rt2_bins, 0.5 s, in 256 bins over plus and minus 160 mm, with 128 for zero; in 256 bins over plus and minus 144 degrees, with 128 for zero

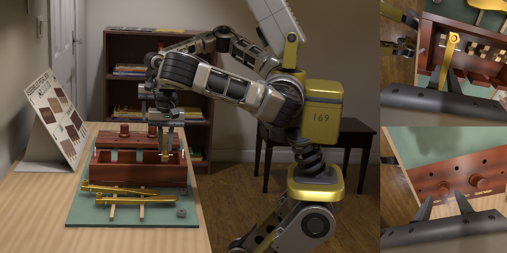R 516 -181 118, 0 0 -100, 96 29 0, 54. L 395 95 105, 0 0 -100, 96 30 0, 18. Base. Camera 27 1531 614, 19 -94 -28, -98 -21 5

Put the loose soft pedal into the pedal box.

0 128 128 128 128 128 128 131 128 128 120 128 128 128 255 128 128 128
